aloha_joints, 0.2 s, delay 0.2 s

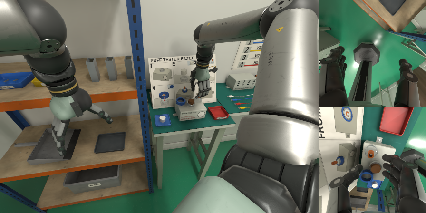R joints -26 127 -4 78 -62 39 -67, 455 -650 140, 0 0 -100, -96 29 0, 48, tips 0 -33 145, 23 31 146, 0 33 147, -23 31 146. L joints 133 -5 -110 85 -71 45 -90, 477 -89 237, 0 0 -100, 0 -100 0, 126, tips 0 76 145, 23 -74 147, 0 -74 147, -23 -74 147. Torso joints 630. Base. Camera 117 -61 567, 57 -52 -63, -68 -73 0
[2.318, -0.084, -1.912, 1.475, -1.236, 0.778, -1.579, 1.00, 0.000, 0.076, 0.145, 0.023, -0.074, 0.147, 0.000, -0.074, 0.147, -0.023, -0.074, 0.147, -0.452, 2.219, -0.074, 1.357, -1.076, 0.683, -1.173, 0.38, 0.000, -0.033, 0.145, 0.023, 0.031, 0.146, 0.000, 0.033, 0.147, -0.023, 0.031, 0.146, 0.630, 0.000, 0.000, 0.000]

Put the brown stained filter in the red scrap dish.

[2.317, -0.084, -1.912, 1.475, -1.235, 0.777, -1.579, 1.00, 0.000, 0.076, 0.145, 0.023, -0.074, 0.147, 0.000, -0.074, 0.147, -0.023, -0.074, 0.147, -0.432, 2.171, 0.012, 1.447, -1.136, 0.589, -0.875, 0.38, 0.000, -0.034, 0.145, 0.023, 0.031, 0.146, 0.000, 0.032, 0.147, -0.023, 0.031, 0.146, 0.630, 0.000, 0.000, 0.000]
